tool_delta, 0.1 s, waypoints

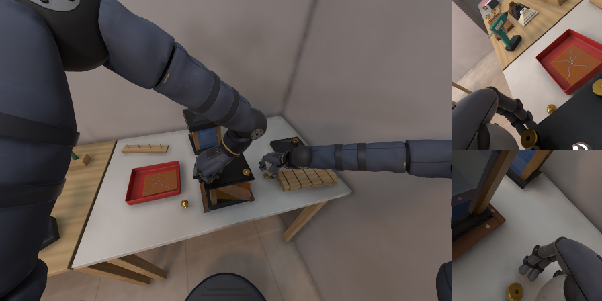R 186 552 416, -1 100 0, -45 -1 89, 37, tips 15 21 124, 24 73 125, 6 73 125, -9 40 66, -21 39 60. L -47 400 286, 0 100 0, 98 0 19, 18, tips 14 -30 124, 23 -62 125, 6 -64 125, -10 -43 56, -22 -42 51. Base. Head 0 45. Camera 590, 0 70 71, 100 0 0

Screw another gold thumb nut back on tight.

R500500500500500501499t500500500m501500500r500500500l501500500 L498500508500500501486t502489497i499507498m500503499r500500500l500500501 B500500500 E502503
